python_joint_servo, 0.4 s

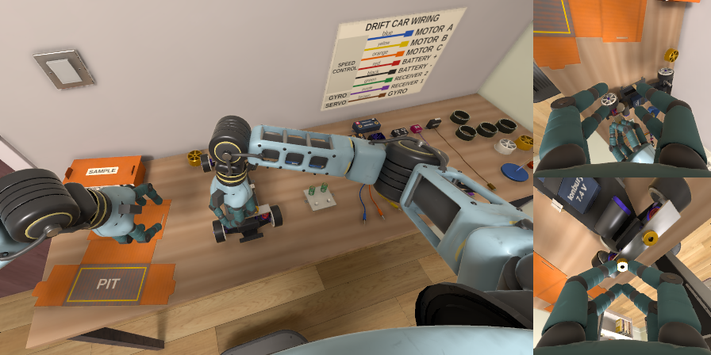R joints 60 25 -73 99 -107 92 28, 414 -25 137, -11 13 -99, -76 -65 0, 10, tips 19 -12 131, 19 14 131, -19 6 130, -19 -6 130. L joints 48 59 -58 132 -122 76 50, 435 140 202, 37 -26 -89, 88 -22 43, 36, tips 19 26 131, 19 -26 131, -19 -26 132, -19 26 131. Torso joints 764. Base. Head -17 53. Camera 126 -21 656, 58 -18 -80, -29 -96 0
right.servo_j([1.055, 0.435, -1.280, 1.726, -1.873, 1.610, 0.494])
right.gripper.move(0.010)
right.move_thumb(0.019, -0.012, 0.131)
right.move_index(0.019, 0.014, 0.131)
right.move_middle(-0.019, 0.006, 0.130)
right.move_ring(-0.019, -0.006, 0.130)
left.servo_j([0.844, 1.037, -1.004, 2.307, -2.122, 1.328, 0.868])
left.gripper.move(0.036)
left.move_thumb(0.019, 0.026, 0.131)
left.move_index(0.019, -0.026, 0.131)
left.move_middle(-0.019, -0.026, 0.132)
left.move_ring(-0.019, 0.026, 0.131)
torso.move(0.764)
base.move(0.000, 0.000, 0.000)
head.move(-0.299, 0.920)

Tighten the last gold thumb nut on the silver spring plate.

right.servo_j([0.938, 0.446, -1.182, 1.824, -2.104, 1.604, 1.568])
right.gripper.move(0.000)
right.move_thumb(0.019, -0.003, 0.128)
right.move_index(0.019, 0.001, 0.125)
right.move_middle(-0.019, -0.005, 0.125)
right.move_ring(-0.019, 0.006, 0.125)
left.servo_j([0.846, 1.038, -1.003, 2.309, -2.121, 1.330, 0.869])
left.move_ring(-0.019, 0.027, 0.131)
